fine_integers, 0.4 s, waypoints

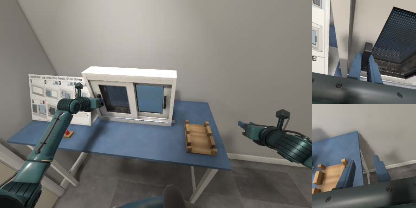R 524 -352 176, 88 -2 -48, -2 -100 -1, 39. L 625 401 172, 87 -2 -49, -2 -100 1, 13. Base. Head 7 38. Camera 115 11 575, 78 9 -61, 12 -99 0
52448,-35231,17629,26990,-363,15968,3868,62494,40097,17177,26975,-186,15790,1257,0,0,0,1192,6600

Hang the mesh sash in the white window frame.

52437,-35248,17637,26989,-365,15971,3868,62453,40509,17174,26903,-135,15773,0,2,10,-1,1186,6600
